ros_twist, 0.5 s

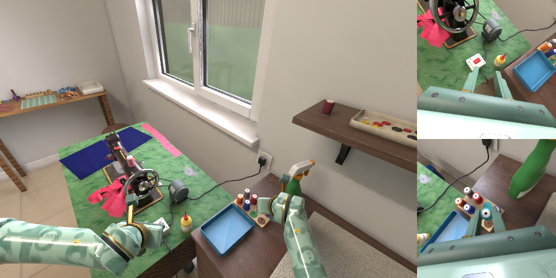R 601 -41 902, 64 17 -75, 26 -97 -1, 23. L 377 283 946, 66 14 -74, 21 -98 -1, 34. Base. Head 18 34. Camera 125 28 1476, 79 26 -56, 31 -95 0

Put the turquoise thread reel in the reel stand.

right_twist: {linear: {x: 0.046, y: 0.013, z: -0.003}, angular: {x: 0.00, y: 0.00, z: 0.00}}
right_gripper: {position: 0.017}
left_twist: {linear: {x: 0.000, y: 0.000, z: 0.000}, angular: {x: 0.00, y: 0.00, z: 0.00}}
left_gripper: {position: 0.034}
cmd_vel: {linear: {x: 0.000, y: 0.000}, angular: {z: 0.000}}
head: {pan: 0.00, tilt: 0.00}
